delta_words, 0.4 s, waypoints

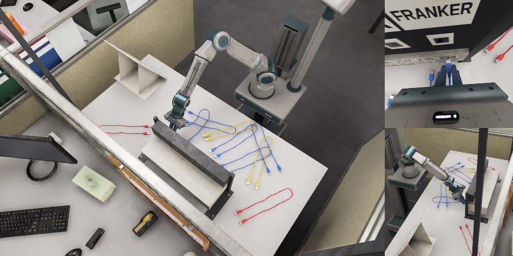R -171 1336 703, -33 85 -40, -77 0 64, 13. Base. Camera 1431, -3 88 48, 100 4 0

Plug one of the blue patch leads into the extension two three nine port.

R left 9 down 1 near 11 tipnear 1 cw 1 close 13 B500500500
